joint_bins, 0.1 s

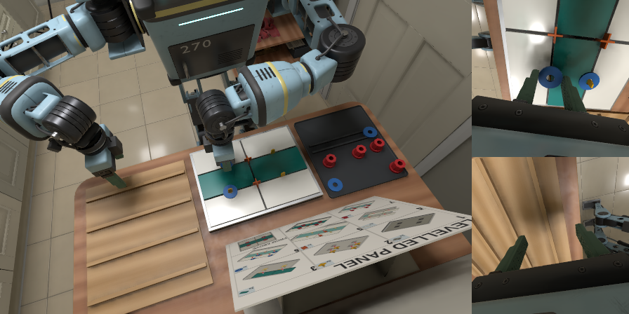R joints 116 74 -88 125 91 -91 -40, 400 -347 105, 1 1 -100, -100 0 -1, 81. L joints 112 2 -92 88 87 -88 -12, 445 -71 62, 0 0 -100, 99 -14 0, 39. Torso joints 418. Base. Camera 811 -108 701, -50 9 -86, 30 95 -7

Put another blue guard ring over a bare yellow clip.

128 128 128 128 128 128 128 189 128 126 128 126 128 128 128 66 128 128 128 128
